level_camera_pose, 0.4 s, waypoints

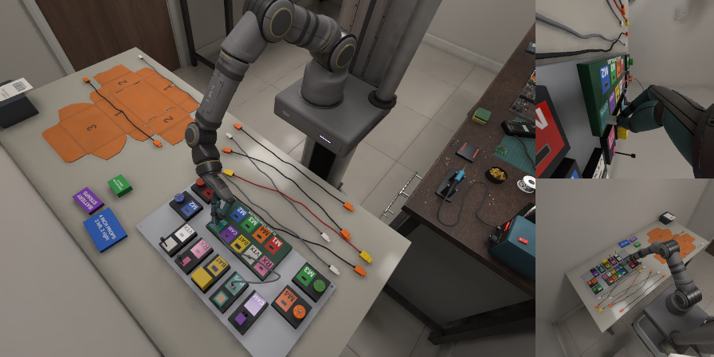R -97 647 322, -27 72 -64, 82 -18 -54, 0, tips 9 38 104, 14 42 105, 6 38 53. Base. Camera 696, 4 82 58, 100 -5 0
R476662331473572436582482446000t500500500i500500500m500500500 B500500500

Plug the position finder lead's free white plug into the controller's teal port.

R476662331473572436582483446006t504488501i498511500m500499509
